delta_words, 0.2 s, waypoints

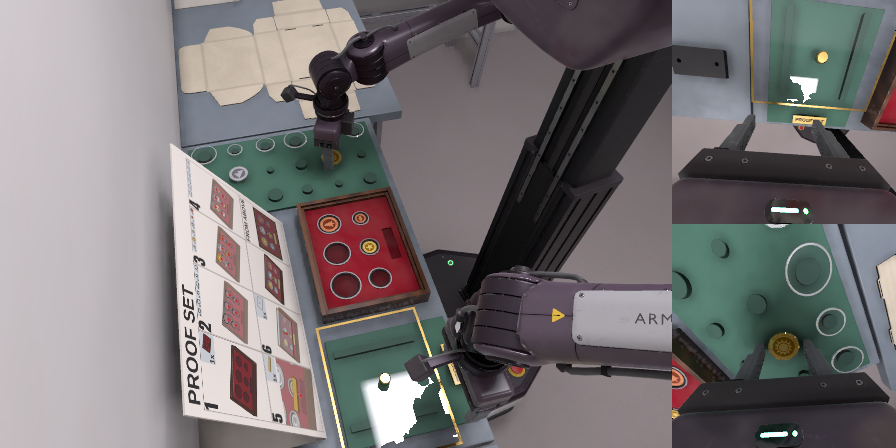R -16 793 759, 0 100 0, 21 0 98, 55. L 174 724 234, 0 100 0, -23 -1 97, 81. Base. Camera 822, -1 81 58, 100 1 0

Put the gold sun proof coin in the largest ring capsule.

R right 0 tipaway 0 close 20 L right 0 tipaway 0 B500500500
